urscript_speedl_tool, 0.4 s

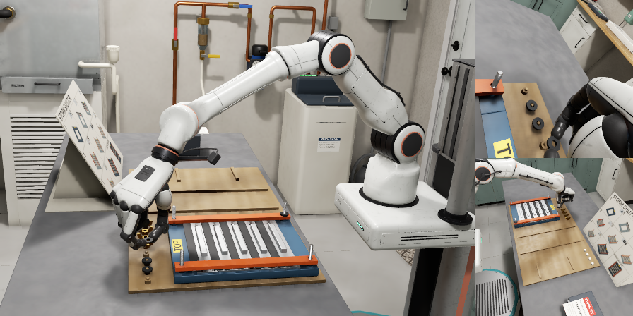R -173 611 1092, 0 100 0, -59 0 -80, 6, tips 24 45 154, 26 82 156, 9 63 91, -14 59 81, -31 59 74. Base. Camera 645, 2 34 94, 100 -5 0

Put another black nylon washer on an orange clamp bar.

speedl(in_tool([-0.040, -0.123, -0.136, 0.00, 0.00, -0.78]), a=5)
rq_move(255)
set_thumb([0.000, 0.000, 0.000])
set_index([0.000, 0.000, 0.000])
set_middle([0.000, 0.000, 0.000])
set_ring([0.000, 0.003, -0.001])
set_little([0.000, 0.000, 0.000])
set_base([0.000, 0.000, 0.000])
